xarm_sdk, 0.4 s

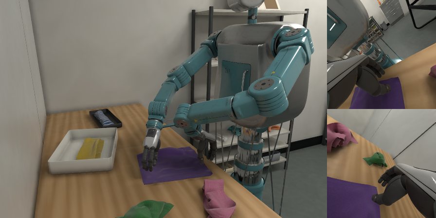R 562 107 59, 9 10 -99, 64 76 14, 36, tips 15 21 125, 21 73 125, 4 73 125. L 354 153 62, 0 0 -100, 96 29 0, 33, tips 15 -23 124, 21 -71 125, 4 -71 125. Base. Camera 839 913 532, -36 -89 -29, -92 38 -2
right.set_servo_cartesian([562.5, 107.1, 59.2, 172.1, 0.1, 139.9])
right.set_gripper_position(322)
right.move_thumb(14.7, 21.2, 124.5)
right.move_index(21.2, 72.6, 125.3)
right.move_middle(3.8, 72.6, 125.3)
left.set_servo_cartesian([353.7, 153.4, 61.8, 179.9, -0.2, 106.8])
left.set_gripper_position(295)
left.move_thumb(15.0, -23.0, 124.4)
left.move_index(20.9, -71.2, 125.2)
left.move_middle(4.0, -71.4, 125.3)
base.move(0.0, 0.0, 0.0)

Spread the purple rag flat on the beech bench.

right.set_servo_cartesian([556.3, 93.7, 83.7, 172.1, 0.2, 137.6])
right.set_gripper_position(369)
right.move_thumb(14.6, 18.0, 124.5)
right.move_index(21.2, 74.6, 125.3)
right.move_middle(3.7, 75.9, 125.3)
left.set_servo_cartesian([356.2, 167.7, 84.7, 179.8, -0.3, 117.8])
left.set_gripper_position(360)
left.move_thumb(14.9, -18.7, 124.4)
left.move_index(20.9, -74.4, 125.2)
left.move_middle(4.0, -74.6, 125.3)
base.move(0.0, 0.1, 0.0)
